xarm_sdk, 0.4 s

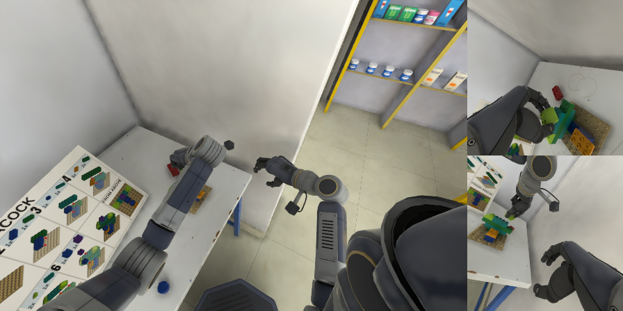R 438 -222 146, 40 21 -89, 79 41 45, 46, tips 15 16 124, 23 77 126, 6 77 125, -10 40 66, -21 39 59. L 536 37 138, -5 26 -96, -92 -39 -6, 26, tips 15 -27 124, 24 -68 125, 6 -68 125, -10 -43 55, -22 -42 51. Base. Head -15 50. Camera 107 -21 711, 61 -17 -77, -27 -96 0
right.set_servo_cartesian([437.6, -221.9, 145.7, 153.3, -0.1, 117.3])
right.set_gripper_position(407)
right.move_thumb(15.2, 16.2, 124.5)
right.move_index(23.4, 77.0, 125.5)
right.move_middle(6.4, 77.4, 125.2)
right.move_ring(-9.8, 40.2, 66.4)
right.move_little(-20.9, 38.8, 59.3)
left.set_servo_cartesian([536.4, 37.4, 138.2, -176.4, 15.2, -66.3])
left.set_gripper_position(229)
left.move_thumb(14.9, -27.0, 124.4)
left.move_index(23.8, -67.6, 125.5)
left.move_middle(5.8, -68.0, 125.2)
left.move_ring(-10.1, -43.3, 55.5)
left.move_little(-22.0, -41.8, 51.0)
base.move(0.0, 0.0, 0.0)
head.move(-15.5, 50.3)

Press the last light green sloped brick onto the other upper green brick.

right.set_gripper_position(409)
right.move_thumb(15.9, 15.7, 124.5)
right.move_index(23.4, 76.9, 125.6)
right.move_middle(6.4, 77.1, 125.2)
right.move_ring(-9.9, 40.3, 66.4)
right.move_little(-20.6, 38.7, 59.2)
left.set_servo_cartesian([575.3, 33.3, 134.4, -178.1, 16.5, -46.9])
left.set_gripper_position(99)
left.move_thumb(17.9, -54.3, 114.8)
left.move_index(21.6, -53.1, 121.4)
left.move_middle(5.4, -54.6, 120.3)
left.move_ring(-10.2, -43.6, 55.2)
left.move_little(-21.6, -41.8, 51.2)
head.move(-15.3, 50.3)
